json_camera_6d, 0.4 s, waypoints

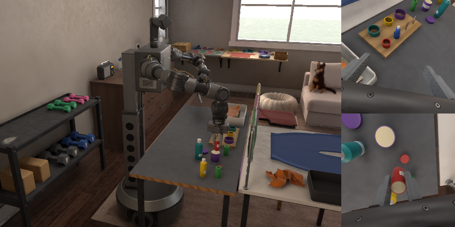R 258 164 1644, -1 93 36, 95 12 -29, 26. L 284 -87 2224, 18 86 -47, -97 8 -22, 107. Base. Camera 906, 1 -93 -36
{"right": {"position": [0.258, 0.164, 1.644], "rotation": [0.318, -0.340, 0.885, 0.948, 0.121, -0.294], "gripper": 0.026}, "left": {"position": [0.284, -0.087, 2.224], "rotation": [0.156, -0.496, -0.854, -0.971, 0.082, -0.224], "gripper": 0.107}, "base": [0.000, 0.000, 0.000]}

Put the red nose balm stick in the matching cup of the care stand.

{"right": {"position": [0.295, 0.110, 1.782], "rotation": [0.317, -0.344, 0.884, 0.948, 0.123, -0.293], "gripper": 0.022}, "left": {"position": [0.284, -0.087, 2.224], "rotation": [0.156, -0.496, -0.854, -0.971, 0.082, -0.224], "gripper": 0.107}, "base": [0.000, 0.000, 0.000]}
